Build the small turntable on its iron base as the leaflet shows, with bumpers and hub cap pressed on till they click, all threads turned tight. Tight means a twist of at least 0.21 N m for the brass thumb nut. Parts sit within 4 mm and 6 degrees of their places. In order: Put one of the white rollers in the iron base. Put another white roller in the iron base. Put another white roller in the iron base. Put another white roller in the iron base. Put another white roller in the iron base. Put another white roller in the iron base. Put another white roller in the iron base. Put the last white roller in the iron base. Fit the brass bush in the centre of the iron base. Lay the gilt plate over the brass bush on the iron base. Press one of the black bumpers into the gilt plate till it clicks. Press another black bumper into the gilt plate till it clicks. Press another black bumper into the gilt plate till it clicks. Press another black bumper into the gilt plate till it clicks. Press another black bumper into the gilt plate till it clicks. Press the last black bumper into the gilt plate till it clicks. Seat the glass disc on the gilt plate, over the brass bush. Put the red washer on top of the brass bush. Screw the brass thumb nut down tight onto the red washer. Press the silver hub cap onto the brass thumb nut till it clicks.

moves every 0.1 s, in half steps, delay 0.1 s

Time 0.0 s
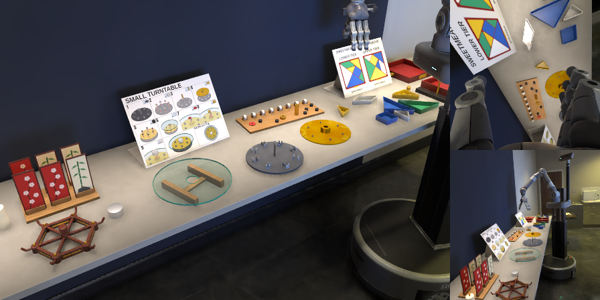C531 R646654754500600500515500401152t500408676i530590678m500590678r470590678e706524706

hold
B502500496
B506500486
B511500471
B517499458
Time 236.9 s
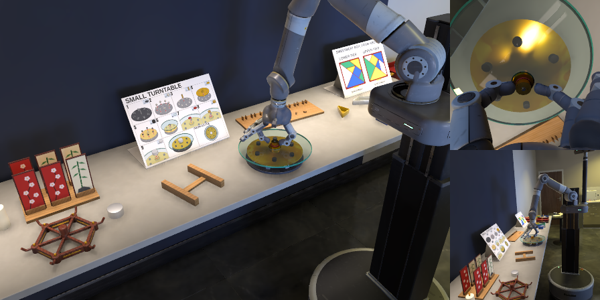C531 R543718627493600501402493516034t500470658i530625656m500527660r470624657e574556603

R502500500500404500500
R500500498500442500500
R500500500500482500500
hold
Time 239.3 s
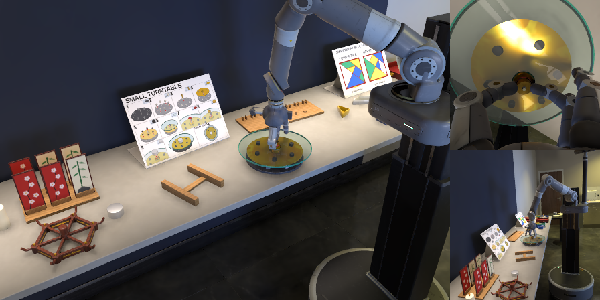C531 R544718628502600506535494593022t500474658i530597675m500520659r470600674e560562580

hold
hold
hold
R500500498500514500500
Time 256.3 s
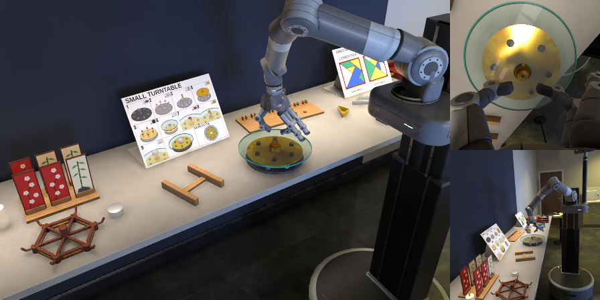C531 R545705627505600497587494450040t500467658i530620661m500531660r470624658e552571555

Rr500501499 B516500504
Rr500504496 B527500506
R495502497500500500500r500503497 B537500509
Rr500503497 B545501511
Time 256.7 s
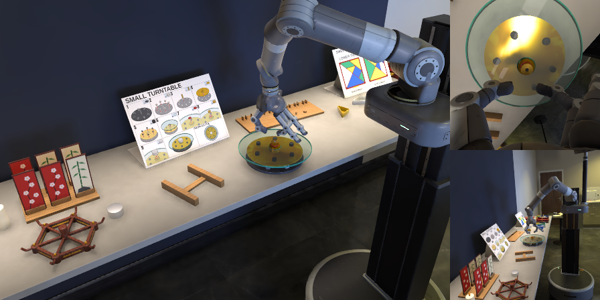C531 R538705623505600497587494451040t500467658i530625657m500531660r470622659e547571551

Rr500504496 B553501513
Rr500504496 B559501513
B563501513
B565501514
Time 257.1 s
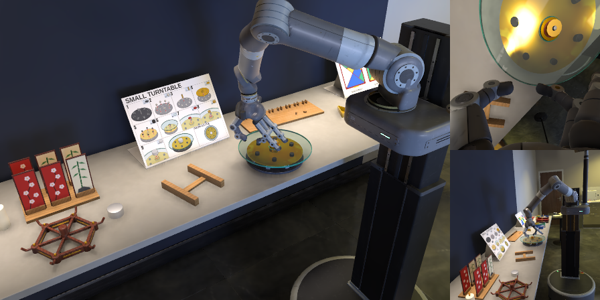C531 R516705608505600497589494454040t500467658i530625657m500531660r470622659e527571537

B566501514
B564501514
B560501513
B555501512
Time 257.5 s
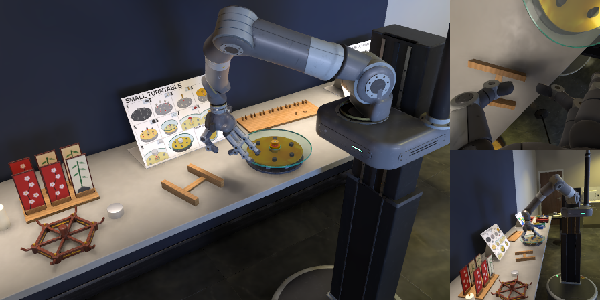C531 R489705588505600498591494458040t500467658i530625657m500531660r470622659e503571517

B547501510
B539500507
B529500505
B518500505
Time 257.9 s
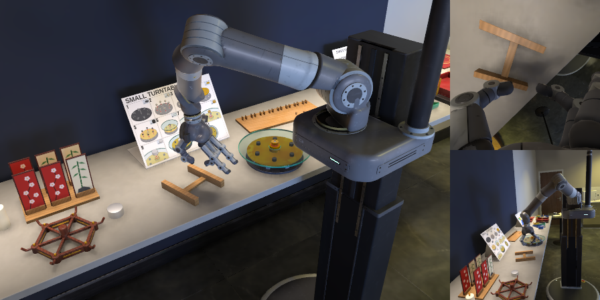C531 R470705572506600498592494461040t500467658i530625657m500531660r470622659e486571502

hold
hold
hold
hold
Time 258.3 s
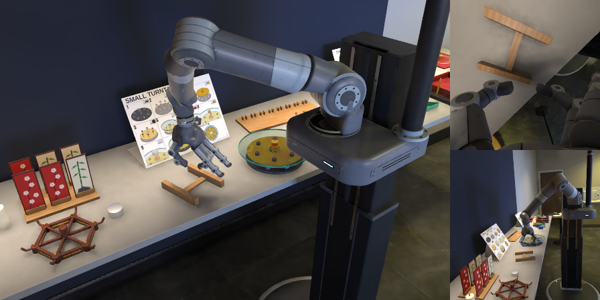C531 R466705569506600498592494462040t500467658i530625657m500531660r470622659e483571499

hold
hold
hold
Rt500498503i500498502m500502503r500503498
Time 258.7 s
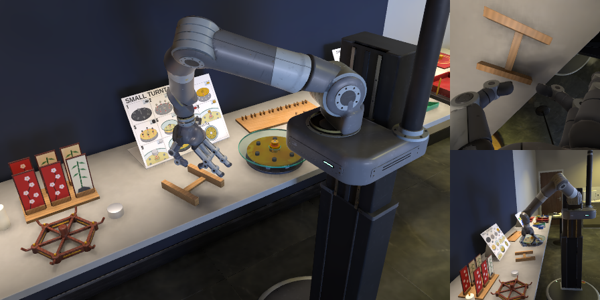C531 R466705569506600498592494462040t500467658i530625657m500531660r470622659e483571499

Rt500487512i500490508m500515512r500495504
Rt500467519i500479515m500536519r500482512
Rt500450515i500475516m500545515r500472517
Rt500455507i500475513m500538506r500474514
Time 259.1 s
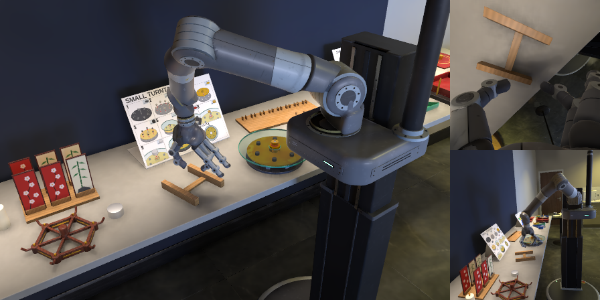C531 R466705569505600498592494462070t500454670i530615665m500547673r470616664e483571499

Rt500475501i500484508
Rt500487498m500511499
Rm500507499
hold
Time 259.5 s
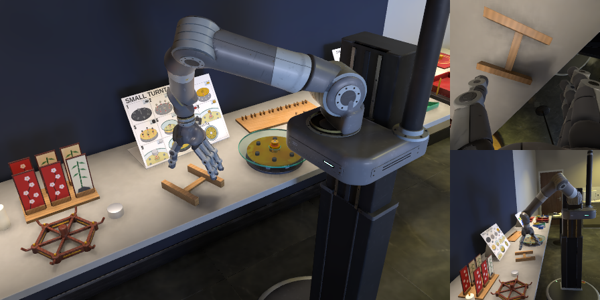C531 R466705569505600498592494462152t500411677i530592678m500586679r470591677e483571499

R493496497500494500500t500507499i500491500m500491500r500490501
R484486493500482500500t500511499i500488500m500488500r500487500
R469482488500466500500t500510499i500489500m500489500r500488500
R456486482500452500500t500508499i500490499m500490499r500490499
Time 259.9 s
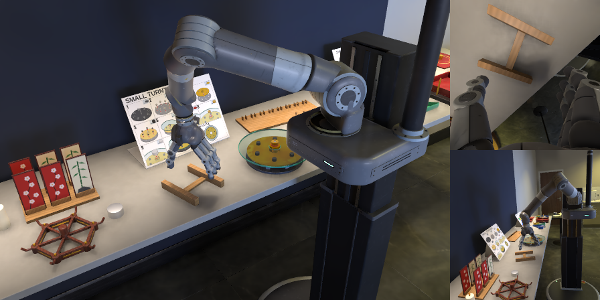C531 R464704568506600498595494468142t500415677i530582679m500581679r470582679e483570498

R447494480500442500500t500507500i500489500m500489500r500489500
R443498479500438500500t500507500i500489500m500489500r500488500
R443498479500438500500t500507500i500488500m500488500r500488500
R443498479500438502500t500508500i500489500m500489500r500488500
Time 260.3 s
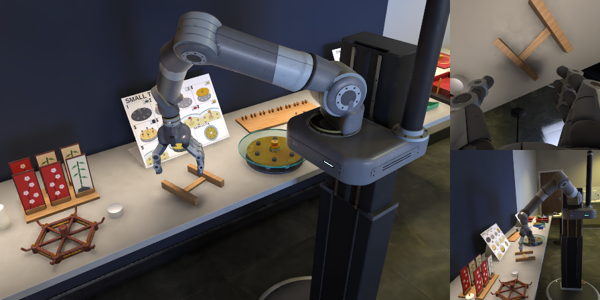C531 R453702564506600500599494510121t500424676i530569678m500568678r470568678e484569498

R443500479500438502500t500508500i500489500m500489500r500488500
R442500477500438502500t500509499i500488500m500488500r500488500
R440500477500438502500t500509500i500489500m500490500r500495500
R443498479498438500500t500510500i500495500m500495500r500495500
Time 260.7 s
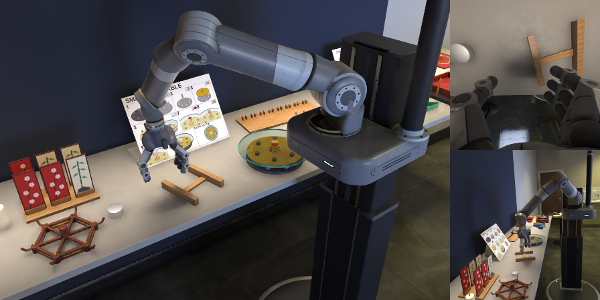C531 R440702559505600503583494555098t500433676i530555678m500554678r470553678e484569499

R443500479498438500500t500511500i500496500m500497500r500496500
R443500479500438502500t500511500m500498500
R443500479500438502500t500501500r500499500
R442498477498438500500t500511499i500492499m500492499r500493499
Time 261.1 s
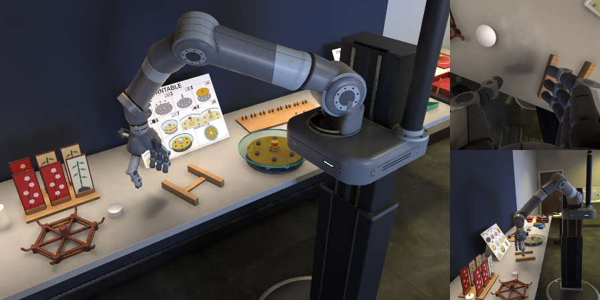C531 R427702555503600505548495588081t500444676i530549678m500549678r470548678e483570502

R443500479498438500500t500504500i500499500m500499500r500499500
R443500479500438502500t500504500i500501500m500501500r500501500
R443500479500438502500
R443502479498438500500
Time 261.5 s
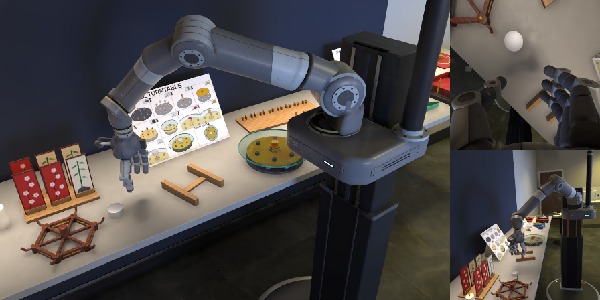C531 R414702550500600505501495600072t500450676i530546678m500546678r470546678e481573505

R445508480498440500500
R447516482500442502500
R454528483500450502500
R464540485498462500500
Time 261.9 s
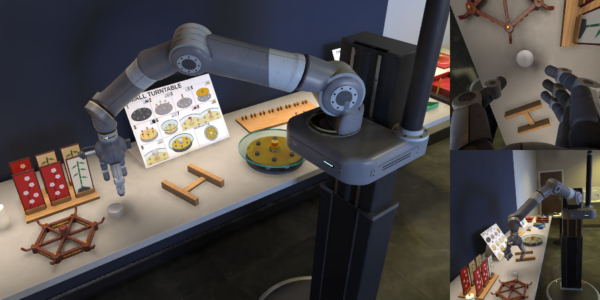C531 R402704546499600504456496589074t500450676i530547678m500547678r470548678e479580510

R476546492498476500500
R489542498500488502500
R498528498
hold
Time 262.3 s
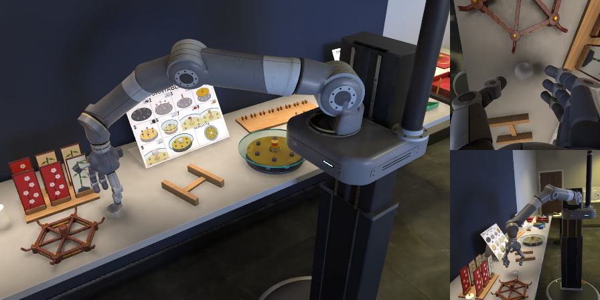C531 R396713544498600503438496578074t500450676i530547678m500547678r470548678e476591513

hold
hold
hold
R502522500
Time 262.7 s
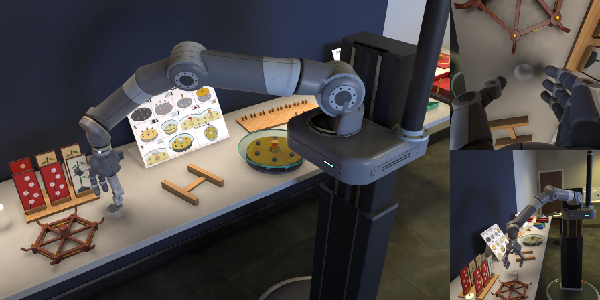C531 R396715544498600503438496578074t500450676i530547678m500547678r470548678e476591514

R504544499
R504558499
R502556500
R502550500
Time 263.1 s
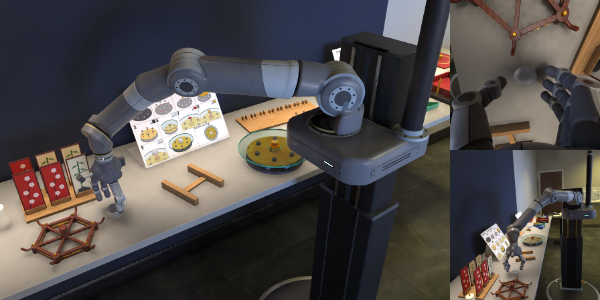C531 R397723543498600503438496578074t500450676i530547678m500547678r470548678e475597514

R502538500
R500520500
hold
R500498498
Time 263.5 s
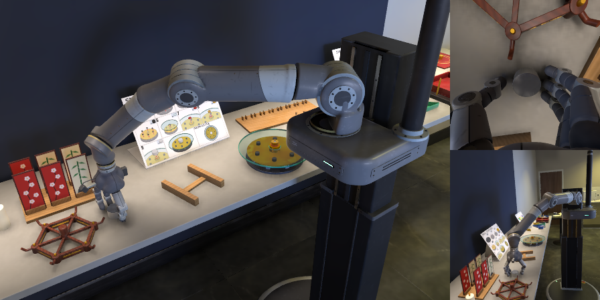C531 R397731544498600503438496578074t500450676i530547678m500547678r470548678e474604515

hold
hold
hold
Rt500508500i500492500m500492500r500492500
Rt500512500i500488500m500488500r500488500
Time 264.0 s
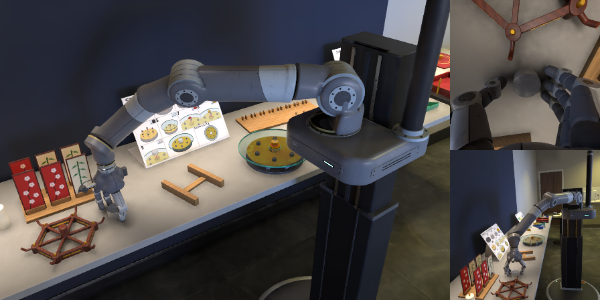C531 R397731543497600503438496578074t500450676i530547678m500547678r470548678e474604515

Rt500512500i500488500m500488500r500488500
Rt500512500i500488500m500488500r500488500
Rt500513500i500488500m500488500r500488500
Rt500500499i500488500m500500499r500488500
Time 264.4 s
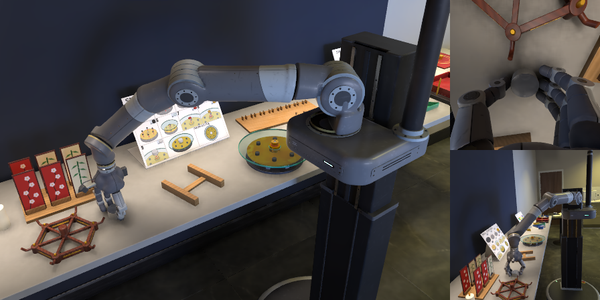C531 R397731543497600503438496578052t500461676i530534678m500536678r470535678e474604515

Rt500503499i500498500m500497499r500498500
Rt500514496i500498499m500490498r500498499
Rt500526492i500493497m500484497r500494497
Rt500534488i500487495m500478495r500488496
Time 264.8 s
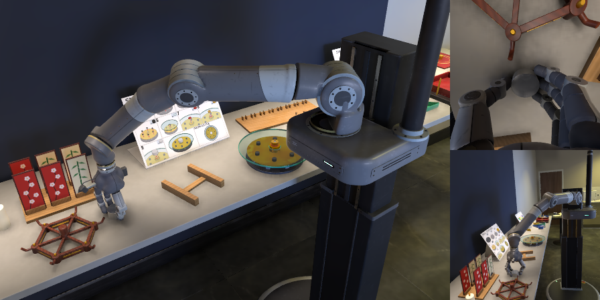C531 R397731543497600503438496578051t500462676i530526678m500537679r470527678e474604515

Rt500530489i500490496m500475493r500489496
Rt500530489i500490497m500471492r500487496
hold
hold
R500472500i500491497
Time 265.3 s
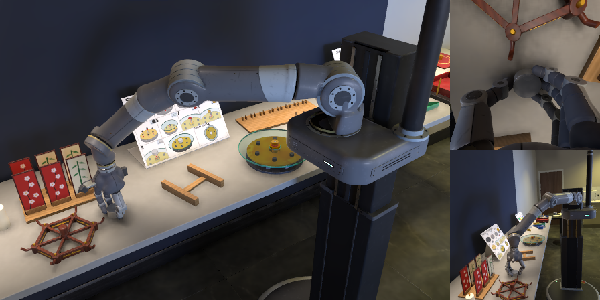C531 R397731543497600503438496578049t500467675i530522676m500539679r470524677e474604515

R502442502
R507408505
R518388509
R532382518
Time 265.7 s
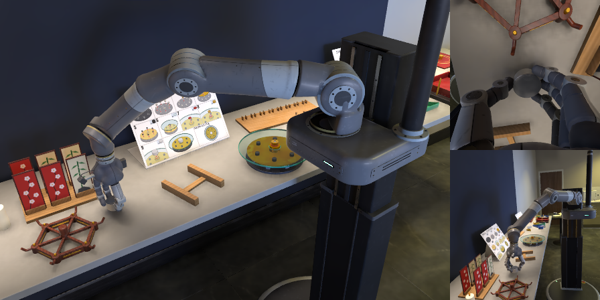C531 R397720544497600503438495578049t500467675i530522676m500539679r470524677e475593514

R553390530500502498500
R576412542
R594436553
R606464561
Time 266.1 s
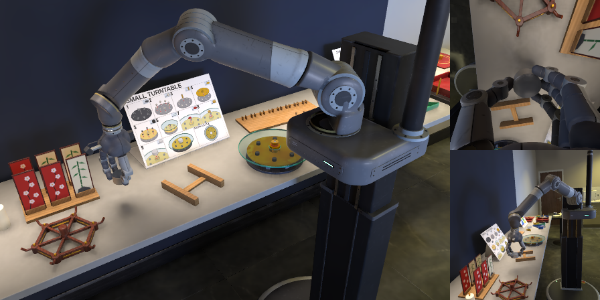C531 R408696550496600504438495579049t500467675i530522676m500539679r470524677e483568514

R610484564
R612496563
R612500561
R614500561
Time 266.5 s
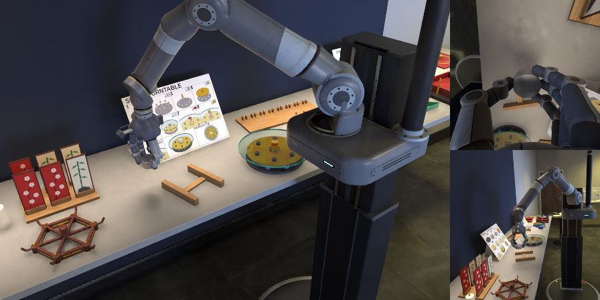C531 R432692563497600503439495579049t500467675i530522676m500539679r470524677e493553521

R614500561
R612498563500502498500
R610498564
R610500562
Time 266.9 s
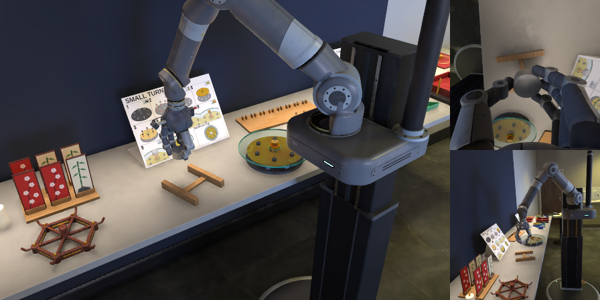C531 R457692576497600503439496579049t500467675i530522676m500539679r470524677e502544532

R612500561
R612500561
R612500561
R612500561
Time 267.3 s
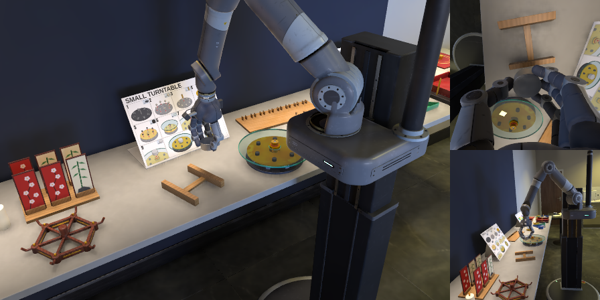C531 R482692590497600503439496579049t500467675i530522676m500539679r470524677e513538544

R612498561
R612500561
R612500561500502498500
R612500563
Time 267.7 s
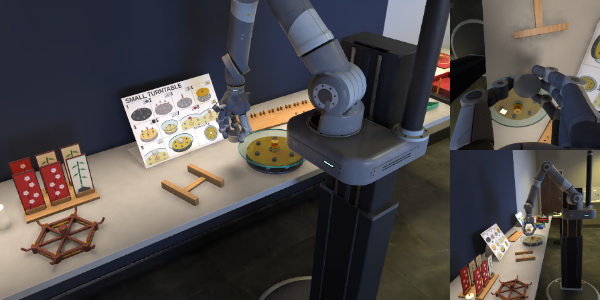C531 R507692603497600503439496579049t500467675i530522676m500539679r470524677e526536557

R610502562
R605508559
R599514556
R583522547
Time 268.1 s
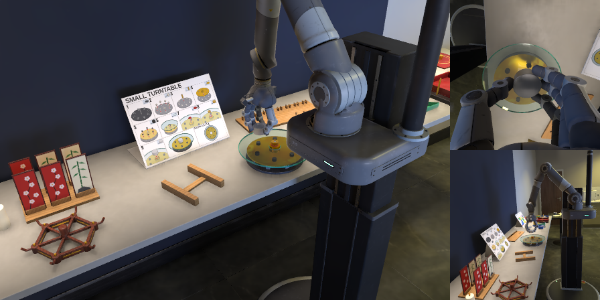C531 R531693617498600503440496580049t500467675i530522676m500539679r470524677e539536568

R564532534
R536536519
R513534506
R502520500t500529490
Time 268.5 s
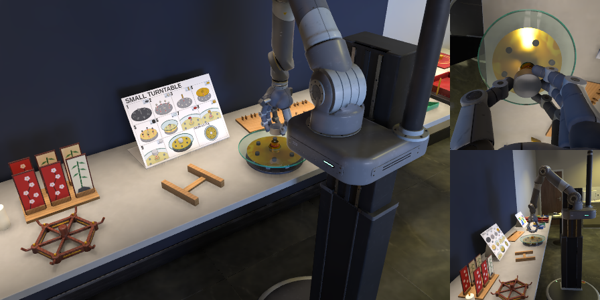C531 R546699624498600502440497580049t500467675i530522676m500539679r470524677e547542578

R500506500
hold
hold
R495508503
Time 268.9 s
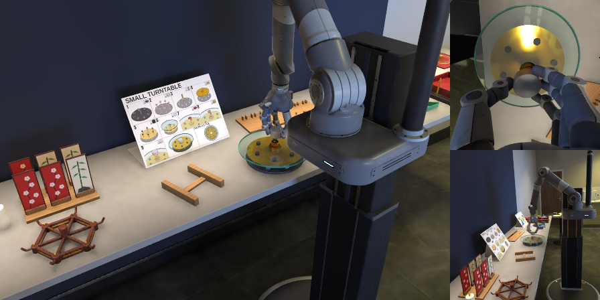C531 R546702625498600503440496580049t500467675i530522676m500539679r470524677e547543580

R491518506
R493522505500500502500
R495518505
R496508503
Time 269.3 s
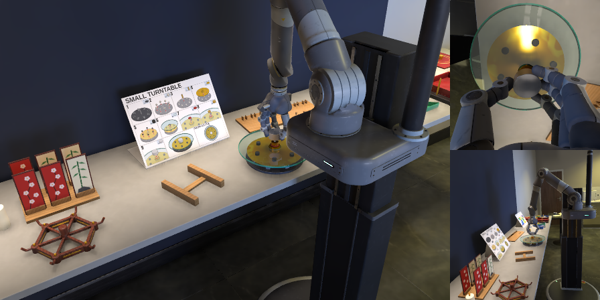C531 R545705626497600503440496580049t500467675i530522676m500539679r470524677e547546582

hold
hold
hold
R502510500
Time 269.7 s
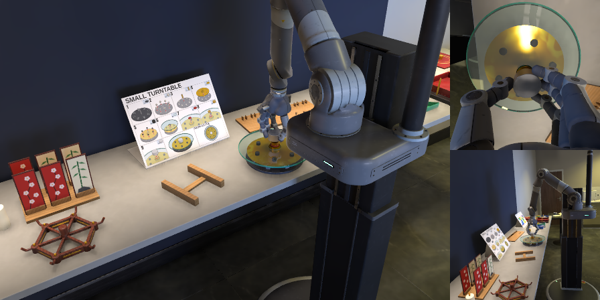C531 R544706626497600503440496580049t500467675i530522676m500539679r470524677e547547583

R502520498i500492497m500470491
R500524498502500498500
R502524500
R500524500500500500500
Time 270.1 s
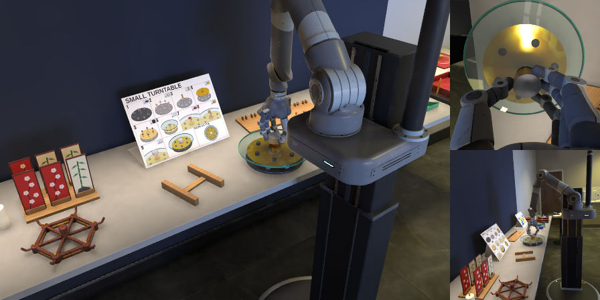C531 R544710626498600503440496580049t500467675i530521676m500539679r470524677e546549585

R500520500
R502516500
R500512500
R500512498
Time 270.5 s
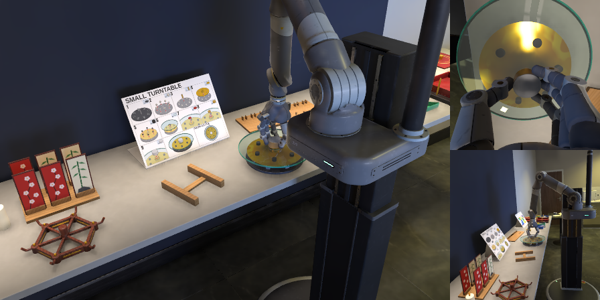C531 R544715626498600503440496580049t500467675i530521676m500539679r470524677e547553588

R500514498
R500514500
Rt500531489i500492498m500476495r500489497
hold
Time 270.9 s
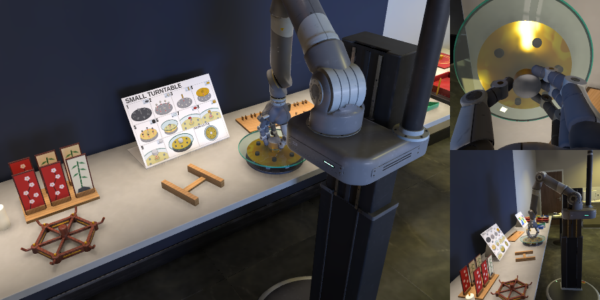C531 R544715626497600504440495580049t500467675i530521676m500539678r470524676e547554589

hold
R500506498t500516495i500496498m500487498r500495498
R500500498498498498500t500499500i500499500m500499500r500499500
R500500500t500498500i500501500m500501500r500501500
Rt500497500i500502500m500502500r500502500
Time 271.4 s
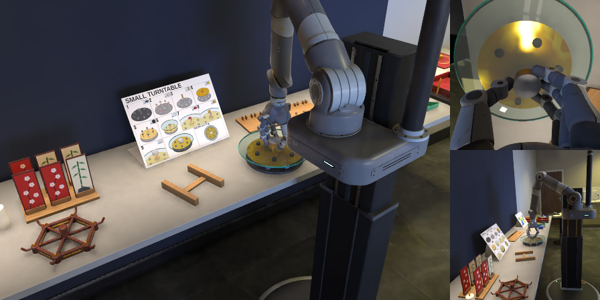C531 R544715626498600504439495579051t500466675i530522676m500540679r470525677e547553588

R502500498500500500500t500497500i500504500m500503500r500504500
R500496498t500493500i500514501m500507500r500514501
R500480500t500485500i500524502m500517499r500524501
R500460500i500526501m500513499r500524500
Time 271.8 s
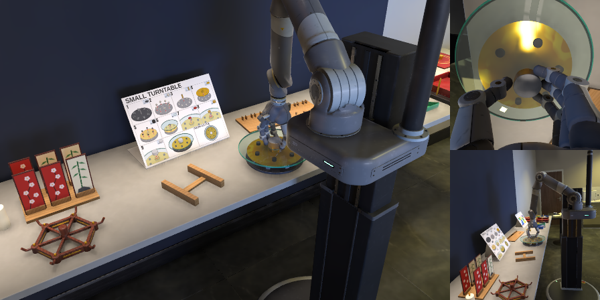C531 R544715626498600504439496579059t500462675i530527676m500544679r470530677e547553588

R500436500i500515500m500505499r500513500
R500422498i500506500m500497500r500504500
R500418500m500494501r500499501
R500424500
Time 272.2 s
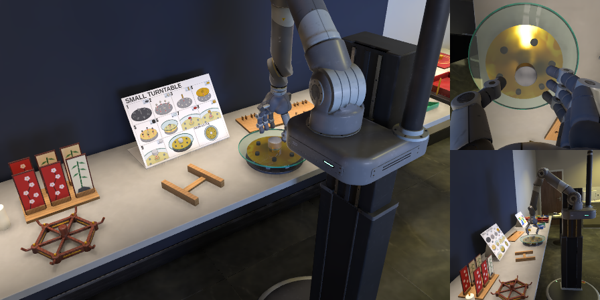C531 R544702626497600504439495579081t500449675i530550677m500554678r470550677e547544580

R500438500m500497500
R500450500
R500472500
hold
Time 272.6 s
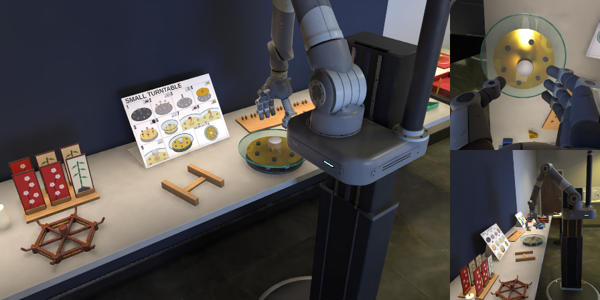C531 R544688626497600504439495579077t500449675i530550678m500549678r470549678e547535570

hold
hold
hold
hold
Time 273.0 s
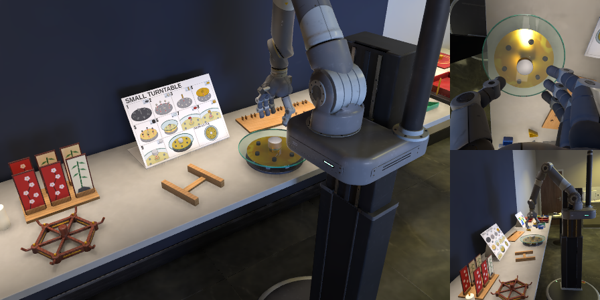C531 R544687626498600504439496579077t500449675i530550678m500549678r470549678e547534570

hold
hold
hold
hold
